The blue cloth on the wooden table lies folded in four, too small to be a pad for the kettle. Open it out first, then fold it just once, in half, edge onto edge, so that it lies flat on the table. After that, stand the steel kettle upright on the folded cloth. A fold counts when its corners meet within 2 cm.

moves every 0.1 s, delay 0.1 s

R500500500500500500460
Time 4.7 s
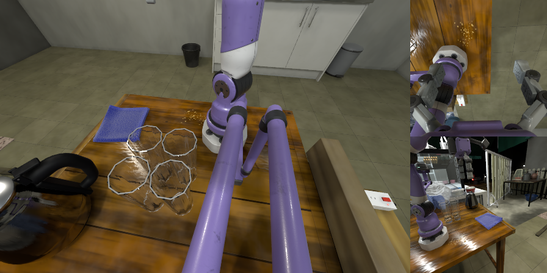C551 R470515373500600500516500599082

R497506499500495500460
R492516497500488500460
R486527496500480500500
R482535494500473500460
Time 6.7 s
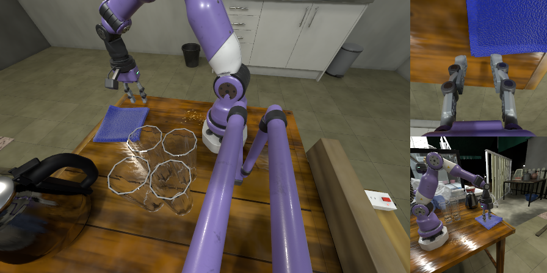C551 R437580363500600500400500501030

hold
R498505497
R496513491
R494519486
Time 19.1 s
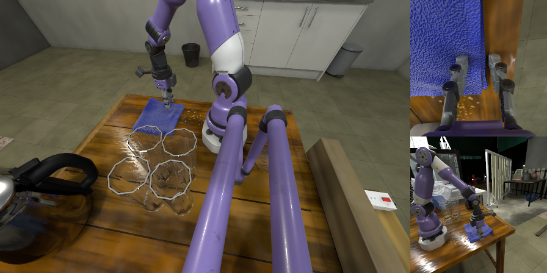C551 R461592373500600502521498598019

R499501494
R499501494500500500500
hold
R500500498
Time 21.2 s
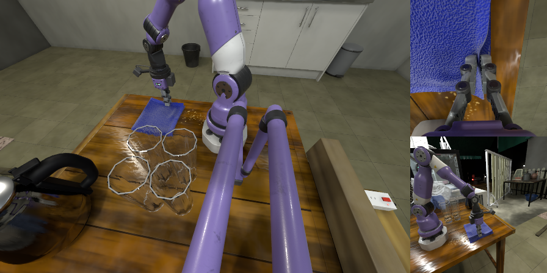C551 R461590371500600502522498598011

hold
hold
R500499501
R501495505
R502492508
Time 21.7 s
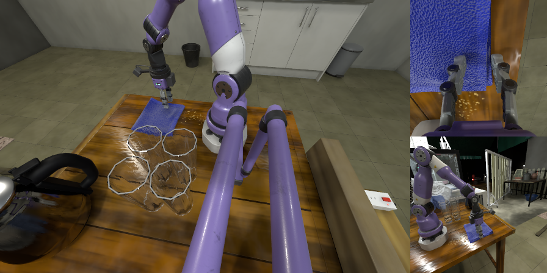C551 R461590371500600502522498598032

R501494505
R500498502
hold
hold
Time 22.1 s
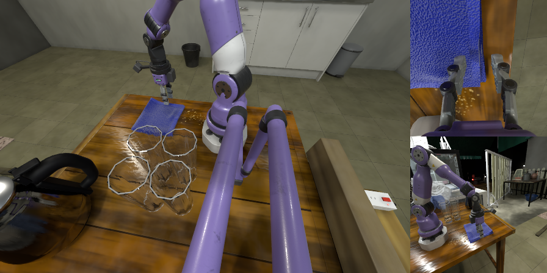C551 R461588374500600502522498598032

R500506501
R501511501499500500500
R501511501
R500508500499500500491
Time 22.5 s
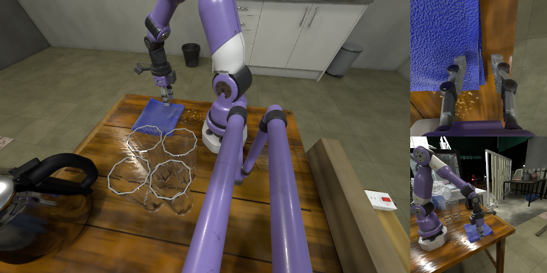C551 R462590374501600502522498598032

R499505498
R499502496500500500481
R498501495
R499501495501500500480
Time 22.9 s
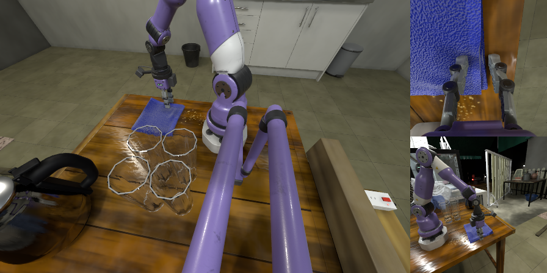C551 R461592373501600500522500598019

R499501494
R499501495
R499502496
R500501498
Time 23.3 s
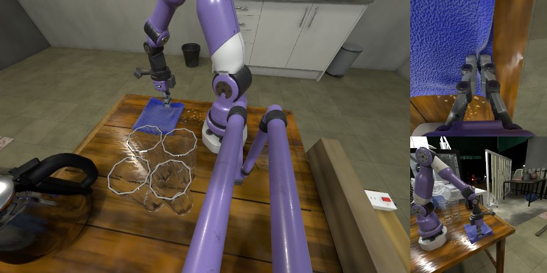C551 R461592371500600501522499598003

R500495496
R499490494
R499487493
R499487494
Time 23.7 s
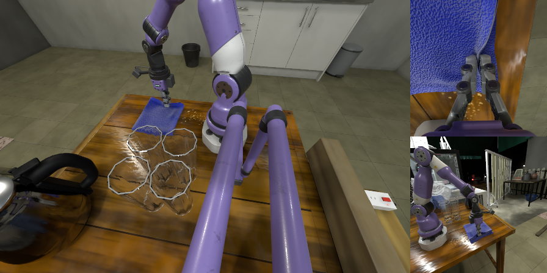C551 R460590370500600502522498598003

R499492496
hold
hold
hold
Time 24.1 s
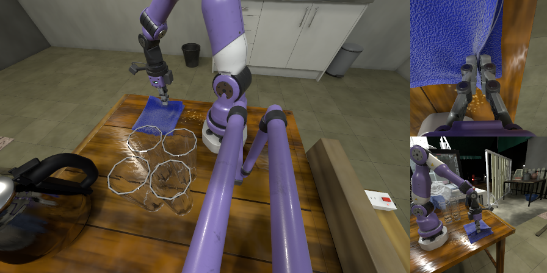C551 R460586368501600501522499598003

R498486496498499499500
R496472491496497497500
R493464483494496496500
R490461475493496495500
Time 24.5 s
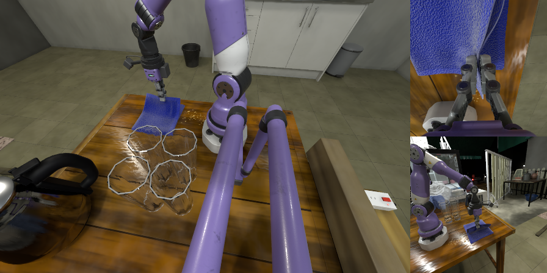C551 R459578365503600497519502598003

R488466466493496495500
R487473460492496496500
R487481455492496496500
R486488453493496495500
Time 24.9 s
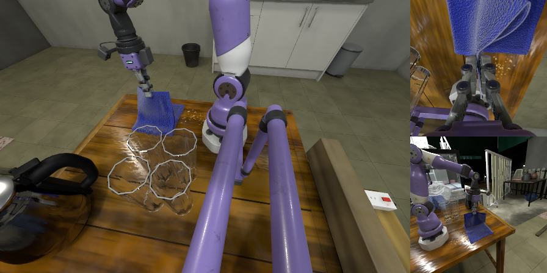C551 R453564349510599488513510599003

R486496451493496496500
R486503451493496496500
R487510452492497496500
R487517453492497496500
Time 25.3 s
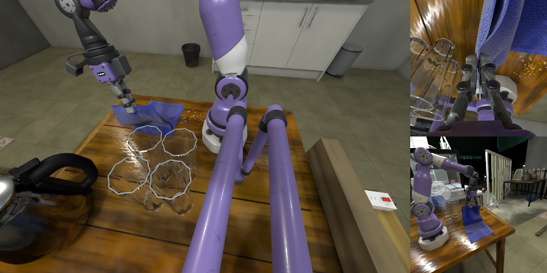C551 R447563328518596481508518598003

R488524456493497496500
R490530459493496496500
R493536465492496496500
R495540473492497496500
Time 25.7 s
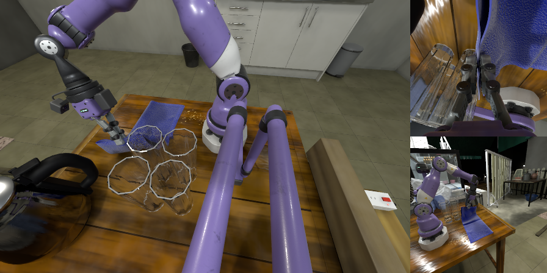C551 R442575309527593473504527596003

R497537481493497497500
R499530488495497498525
R499517495497499499500
hold
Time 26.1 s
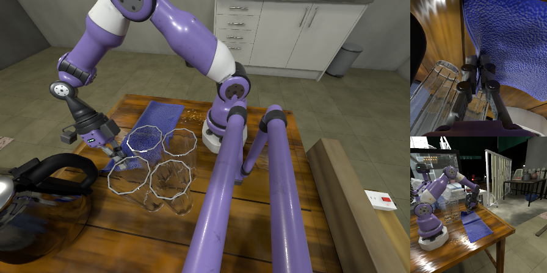C551 R441589302533588467501535594003

R500501500
hold
hold
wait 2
R496489504
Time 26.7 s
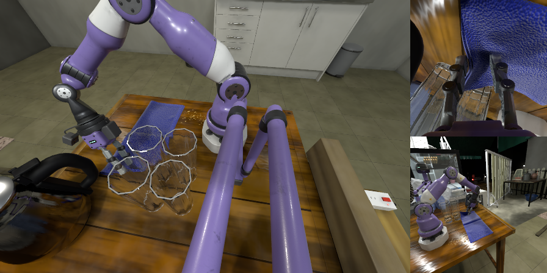C551 R441590302532588466502536593028

R493479510500499501503
R499478520500493504500
R507482529500486507500
R516488537501480510500
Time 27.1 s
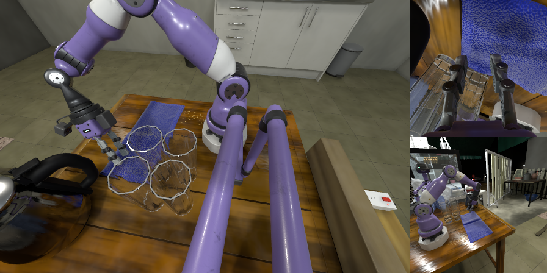C551 R440583306531589467496536593028

R523494543501475513500
R525496545501473514500
R525497545501473514500
R526499545502473512500
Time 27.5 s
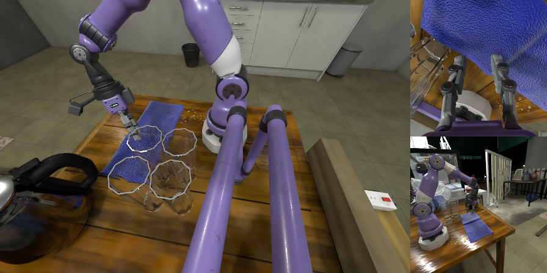C551 R449579324523594477459531585031

R526501545504472511500
R525503545506471510500
R526504546506471509500
R526505545506472509500
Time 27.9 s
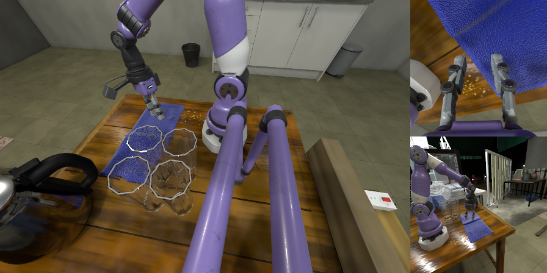C551 R460579344512598488423517561031

R524506543506473509500
R519505534506478506500
R514503524505485504500
R507501513503492502500
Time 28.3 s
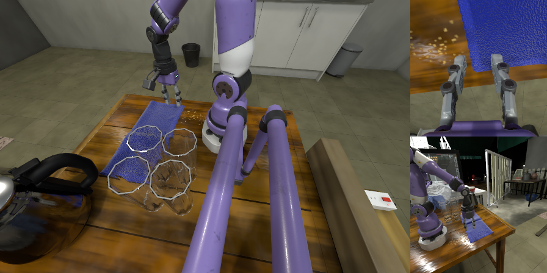C551 R470581362502600498404502528031

hold
hold
hold
R499512498
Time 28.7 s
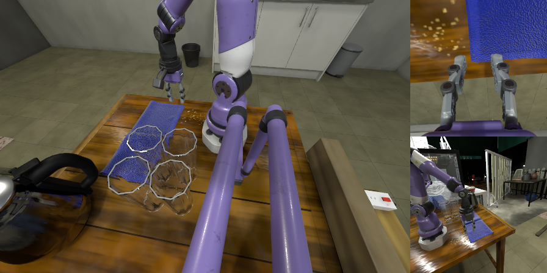C551 R472582365500600500402500521031

R499524496
R500523497
R500516498500499500500
R499511499
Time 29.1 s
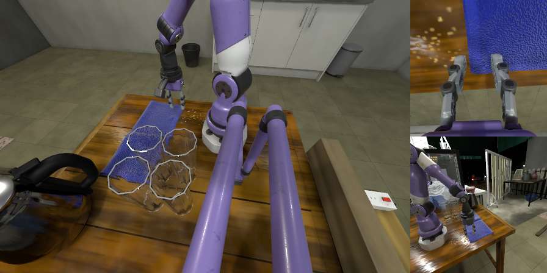C551 R472589364501600500402500521031

R499508500500500500491
R498504500
R496501501500500500482
R496501501
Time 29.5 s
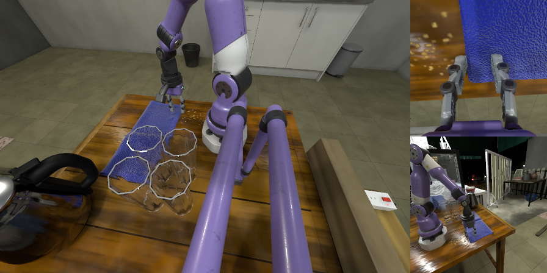C551 R471593364501600500402500521030

R496501500499500499491
R495501501500500500494
R495501501500500500500
hold
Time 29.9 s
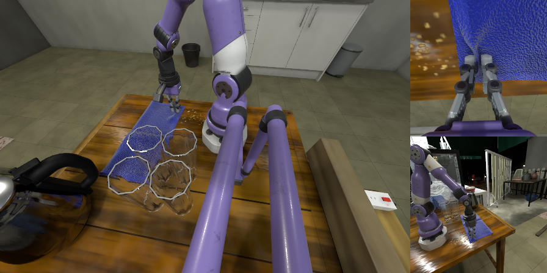C551 R469593364501600500402501520005

R499500500
R497495501
R494489501
R493486501500500500495
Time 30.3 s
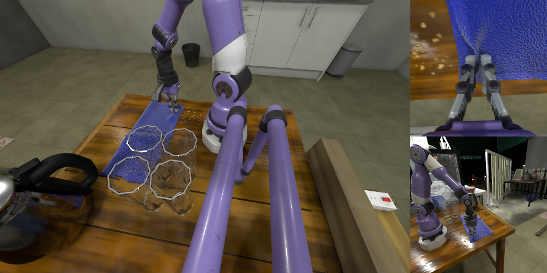C551 R468592365501600500402501520004

R494487501
R497493501
R499498501
hold
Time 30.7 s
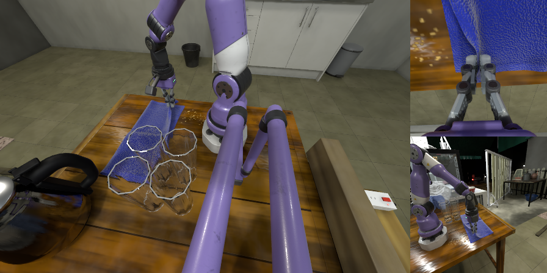C551 R465587365501600500402501520003

hold
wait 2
R496486501
R490472502
R481466504
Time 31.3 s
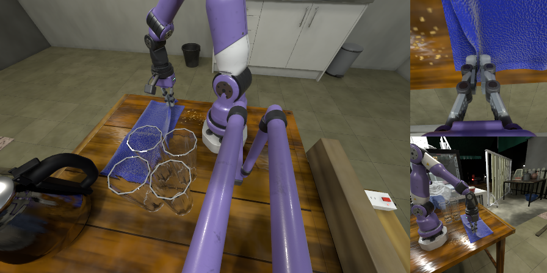C551 R464584365501600500402501520003

R473464506
R464469507
R457478508
R453488510500500501500
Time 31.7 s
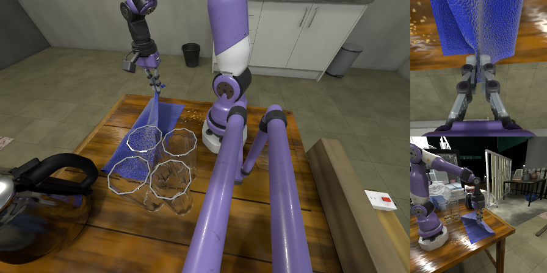C551 R453570368501600500402501520003

R452496510
R452504510
R452512510
R455520509
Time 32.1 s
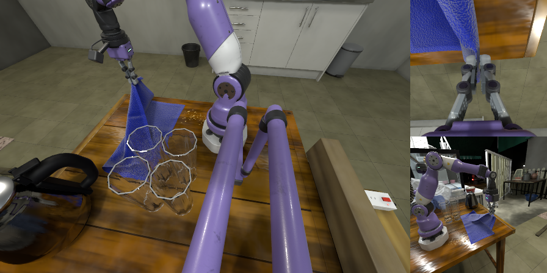C551 R432567372502600500402502520003

R458527508
R464535508
R472540506
R481537504
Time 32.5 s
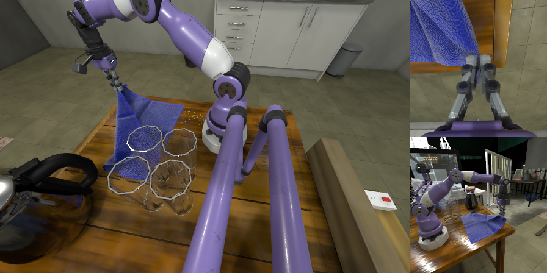C551 R414579376502600499402502520003

R488530502500500501527
R494518501
hold
R500501501501500501500
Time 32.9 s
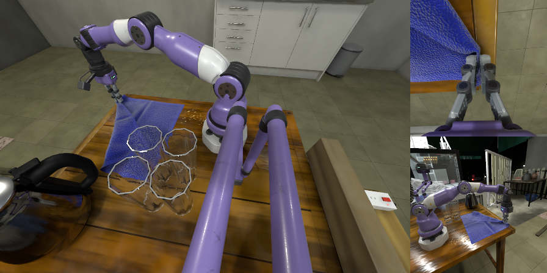C551 R408591377501600499402501520003

R500500500
hold
hold
hold
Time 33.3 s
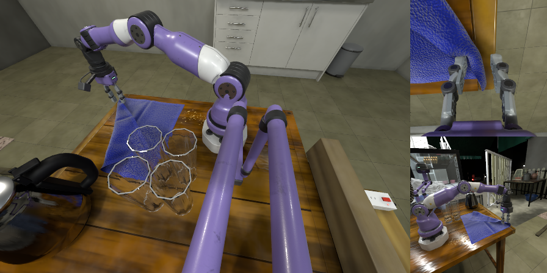C551 R408591377500600500402500520030

hold
R500487500
R502475498
R510475489500499500500
R520480478500498500500
